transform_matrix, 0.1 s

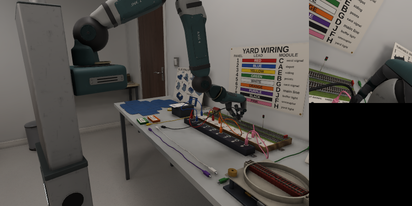R 576 -245 148, 38 0 -93, 71 -64 29, 1, tips 15 35 124, 16 58 126, 6 45 63. Base. Camera -174 -684 417, 56 79 -24, 81 -59 -4
matrix: 0.590 0.714 0.378 0.576 0.772 -0.636 -0.004 -0.245 0.237 0.294 -0.926 0.148; gripper: 0.001; thumb: 0.015 0.035 0.124; index: 0.016 0.058 0.126; middle: 0.006 0.045 0.063
base: 0.000 0.000 0.000

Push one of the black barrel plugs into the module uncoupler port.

matrix: 0.644 0.604 0.470 0.625 0.618 -0.772 0.146 -0.232 0.451 0.196 -0.871 0.150; gripper: 0.000; thumb: 0.016 0.045 0.121; index: 0.017 0.049 0.123; middle: 0.006 0.044 0.064
